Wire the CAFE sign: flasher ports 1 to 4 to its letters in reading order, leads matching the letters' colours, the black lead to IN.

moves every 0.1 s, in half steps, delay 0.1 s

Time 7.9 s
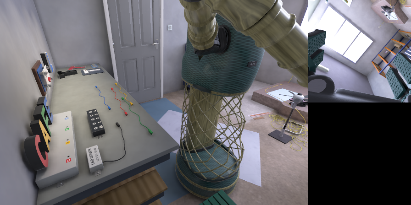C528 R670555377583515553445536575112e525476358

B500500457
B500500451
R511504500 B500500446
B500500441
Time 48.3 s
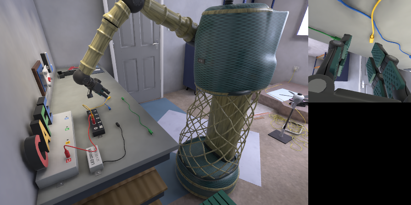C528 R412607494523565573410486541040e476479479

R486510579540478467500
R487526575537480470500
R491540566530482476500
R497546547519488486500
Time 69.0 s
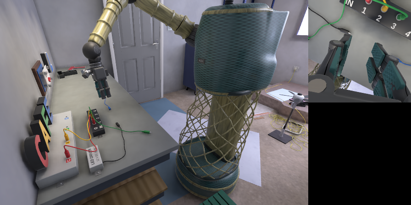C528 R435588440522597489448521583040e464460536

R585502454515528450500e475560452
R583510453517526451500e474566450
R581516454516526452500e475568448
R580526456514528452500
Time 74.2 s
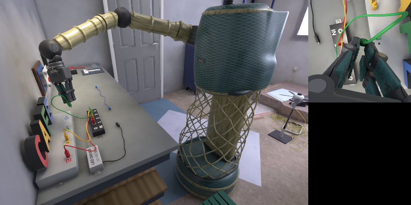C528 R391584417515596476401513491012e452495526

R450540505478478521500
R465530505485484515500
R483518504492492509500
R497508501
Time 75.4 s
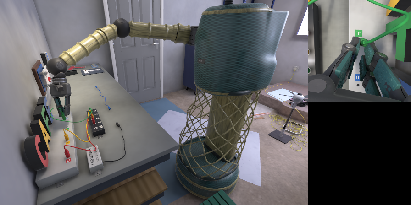C528 R383605418506594465403497478012e449509530

R502534501
R503524503
R500520504
R501520503
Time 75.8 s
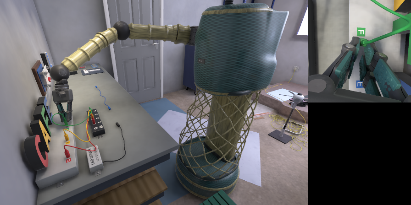C528 R384611418505593465403497478012e448513529

R501522503
R503526503
R503524503
hold
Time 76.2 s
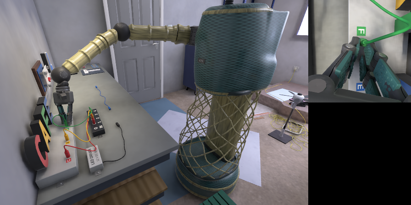C528 R383613418505593463403496478012e448514530

hold
hold
hold
hold
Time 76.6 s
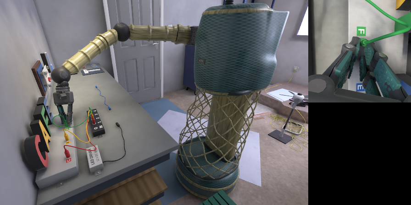C528 R383613418505593464403496478012e448514529

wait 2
R503506503
R503498503
R503496503
hold
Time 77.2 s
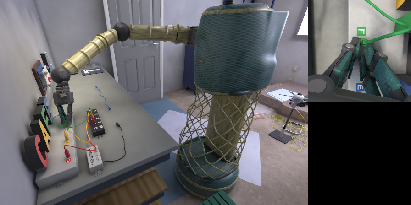C528 R383613417505593465403496478012e448513529

R503496503500500500500
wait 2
R502500505
R502502505500500500516
hold
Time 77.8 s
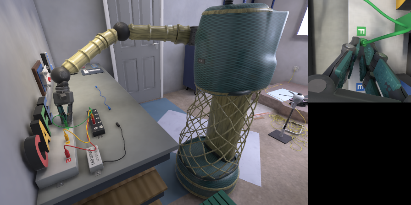C528 R384613417504593464403496478012e448513529

hold
hold
R502494501
R502472505
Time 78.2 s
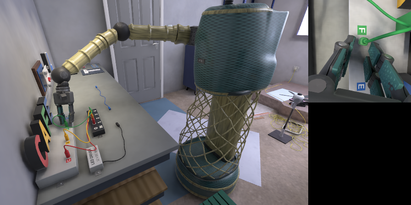C528 R384613418504594465403496478028e449513529

R499448513500500500511e500482504
R498420519e502468516
R499408523502502496500
R500410526505516483500
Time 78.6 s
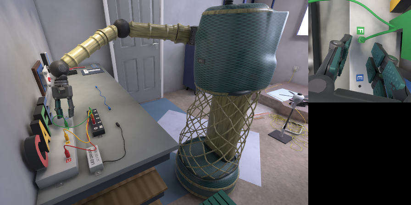C528 R383603420504594465403496478039e449507533

R506424527511530470500
R513442532513536464500
R517454538514538462500
R525466543515540461500
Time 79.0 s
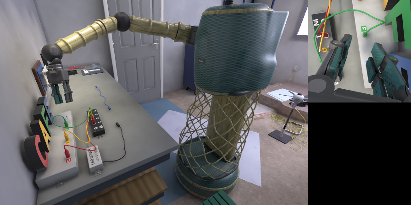C528 R384585425515594469401515497039e450498534

R527474549515540461500e498504506
R530486552515540461500
R531494555515540461500
R532500553515538461500
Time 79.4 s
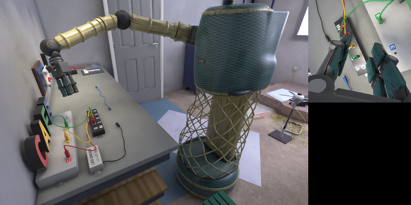C528 R391579436535589471416544533039e450496541

R532506553515538461500
R531514550515538461500
R528522551513540460500
R527526549513540460500e494532534
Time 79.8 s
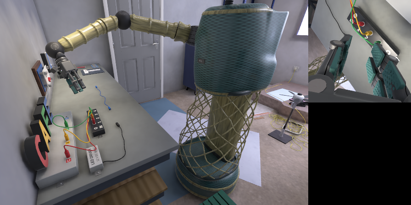C528 R398580447551580467445559559039e450498550

R527528549515538461500e497532538
R526530546514538462500
R527530544514538462500
R526530546514538462500
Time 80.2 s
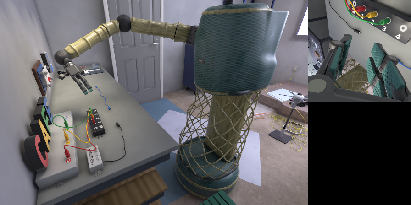C528 R403586456561567458484562577039e450503561

R525532543512538462500
R525532543512538462500
R523534543514540462500
R523532543514540462500
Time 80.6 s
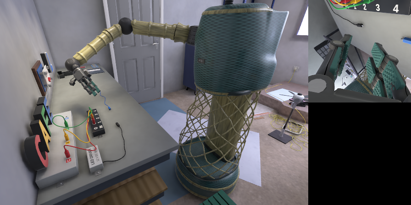C528 R409593465564553445526553581039e451507573

R523532543514538462500e508528551
R523532543514538462500
R523534543513538464500
R524536541513538464500
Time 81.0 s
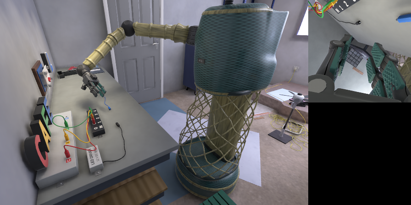C528 R414600474559542431562531572039e454511587

R524540536511538464500
R523550527511536465500
R521556518511530470500
R515556506508518482500
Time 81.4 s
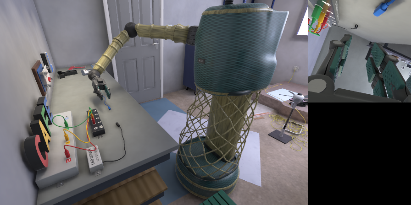C528 R419610480549534420584505553039e457516596

R512546498
R508528497
hold
hold
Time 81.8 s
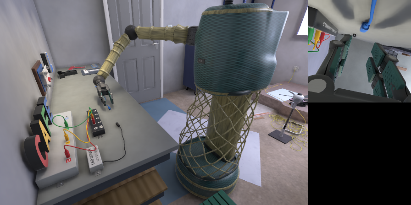C528 R421618480546534418587500549039e456519595

hold
hold
hold
R500506500500502500485
R499514497
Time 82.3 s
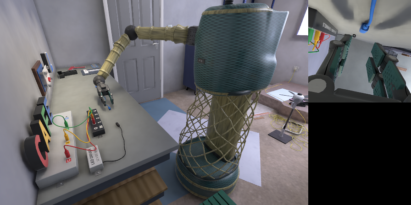C528 R421618480546534418587500549039e456519595

R500520496
R499524497
R500522500
R501518503
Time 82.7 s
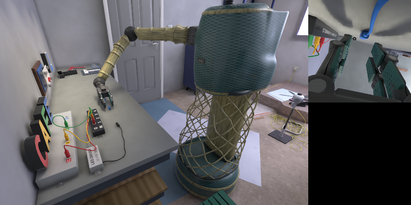C528 R421622479546534418587499548036e455522593

R501510503500500500473
hold
hold
R501496503501500503500
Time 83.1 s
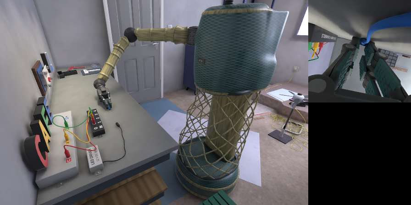C528 R421624479546534418587499549012e455522592

R499476502502498505500
R499456502502494510500e503468503
R499448502506484522500
R498446499512476533500
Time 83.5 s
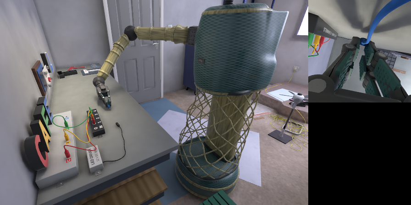C528 R420618479546538420586504551012e456515594

R494448493515470541500
R493448491516468544500
R493448491516468544500
R492448494515468546500
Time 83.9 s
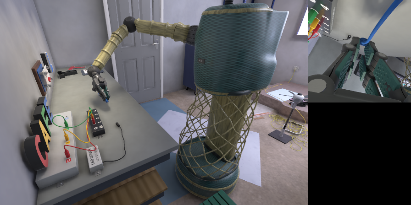C528 R419607477547558433571520568012e456501589

R492448492517468546500
R490448487517468546500e513414445
R488450482516468544500
R485454480516468544500
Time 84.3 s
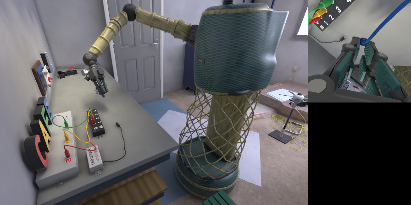C528 R417596475537580452544531585012e459481581

R479460473515468546500
R477470468517468546500
R475486461517468546500
R472504460515468546500
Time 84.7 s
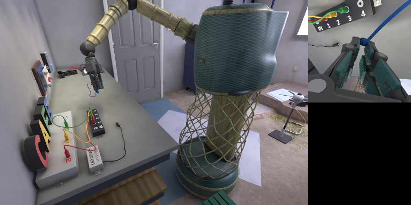C528 R413587469517594470511529595012e464464566

R473524462515470546500
R475536467513470545500
R482542475514470543500e521474376
R488542482514474539500
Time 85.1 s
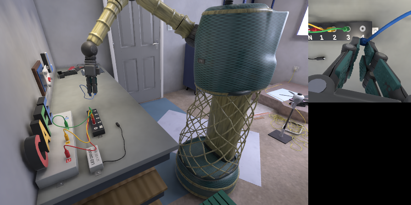C528 R406591460487598483477514596012e469452538

R494536489511480531500
R496528494508486523500
R498516499503492512500
hold
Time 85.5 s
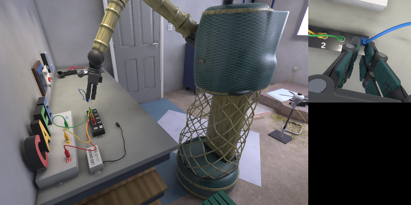C528 R404598457469594487462500592012e476448518

hold
hold
hold
hold
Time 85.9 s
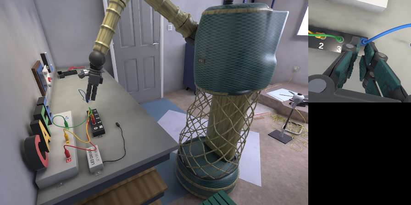C528 R404598457469594487461500592012e476448518

hold
hold
R504526502498500499500
R508550501
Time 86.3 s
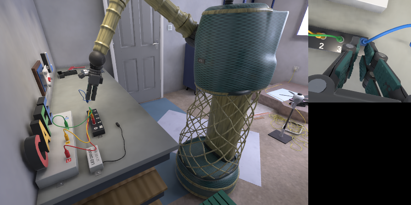C528 R404598457469594487461500592012e476448518

R506562502497500501500
R503556503497500501500
R505540504
R503526503
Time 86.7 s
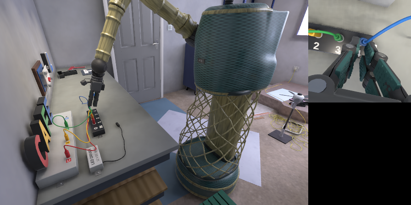C528 R405611457469594485461502592012e473455509

R504522502
R501522503
R501522503
R503528503
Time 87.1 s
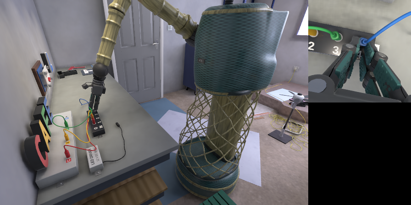C528 R405615457468593485461502592012e474458505

hold
hold
hold
R503506503
